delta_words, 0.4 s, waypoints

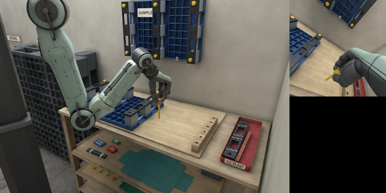R 59 413 917, 2 100 0, 68 -1 74, 11, tips 20 41 148, 31 71 149, 9 72 149, -13 52 67. Base. Camera 1447, -1 40 92, 100 3 0

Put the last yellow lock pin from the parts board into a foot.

R left 105 up 12 away 68 ccw 25 tipleft 1 close 11t502526490i497486494m499486493r500499500 B500500500
